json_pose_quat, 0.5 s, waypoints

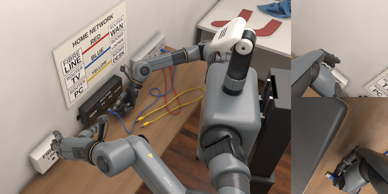R 498 -125 60, 47 87 -12, -10 -8 -99, 5, tips 17 35 123, 24 57 125, 6 55 124, -14 43 56. L 493 246 366, 28 -82 -49, -91 -39 13, 96, tips 17 13 122, 29 -106 123, 6 -107 125, -18 -107 121. Base. Camera 188 758 1077, 14 -69 -71, -98 -19 0
{"right": {"position": [0.498, -0.125, 0.060], "rotation": [0.648, -0.720, 0.202, -0.145], "gripper": 0.005, "thumb": [0.017, 0.035, 0.123], "index": [0.024, 0.057, 0.125], "middle": [0.006, 0.055, 0.124], "ring": [-0.014, 0.043, 0.056]}, "left": {"position": [0.493, 0.246, 0.366], "rotation": [0.323, 0.740, -0.445, 0.386], "gripper": 0.096, "thumb": [0.017, 0.013, 0.122], "index": [0.029, -0.106, 0.123], "middle": [0.006, -0.107, 0.125], "ring": [-0.018, -0.107, 0.121]}, "base": [0.000, 0.000, 0.000]}

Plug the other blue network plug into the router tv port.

{"right": {"position": [0.518, -0.133, 0.059], "rotation": [0.648, -0.720, 0.202, -0.147], "gripper": 0.000, "thumb": [0.020, 0.052, 0.117], "index": [0.023, 0.047, 0.121], "middle": [0.006, 0.049, 0.121], "ring": [-0.013, 0.043, 0.056]}, "left": {"position": [0.493, 0.245, 0.366]}, "base": [0.000, 0.000, -0.001]}
